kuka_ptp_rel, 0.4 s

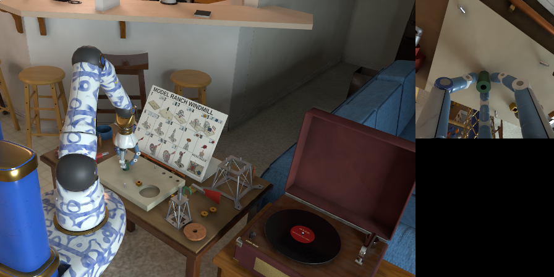R joints -29 41 -16 108 21 33 103, 494 127 68, 1 1 -100, -24 -97 -2, 27, tips 0 -23 146, 18 10 147, -18 10 147. Torso joints 539. Base. Camera -656 -641 1009, 81 30 -51, 39 -92 8

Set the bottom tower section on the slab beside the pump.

GRIP(77.6)
SET_thumb({thumb_x 0.0, thumb_y -24.0, thumb_z 0.2})
SET_index({index_x 20.3, index_y 11.9, index_z -0.3})
SET_middle({middle_x -19.6, middle_y 12.0, middle_z -0.3})
